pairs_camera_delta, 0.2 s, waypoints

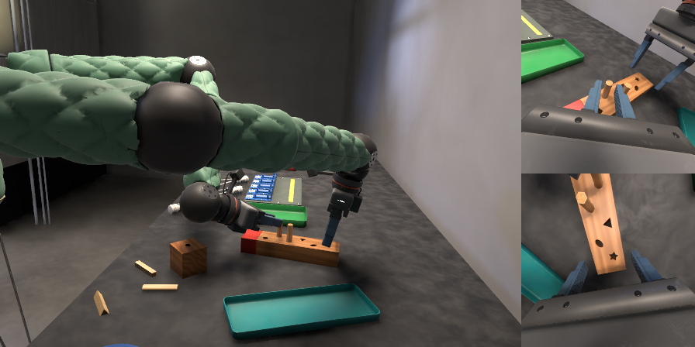R 164 146 929, -25 92 29, 26 -23 94, 78. L 31 116 956, 78 25 58, 53 22 -82, 24. Camera 437, 4 -97 -25

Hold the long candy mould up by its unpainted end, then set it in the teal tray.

R: position x=-16 y=+43 z=+4 rotation rx=+0.6 ry=+3.4 rz=+2.5 grip=-13 | L: position x=-47 y=-21 z=-24 rotation rx=-20.8 ry=-2.6 rz=-4.1
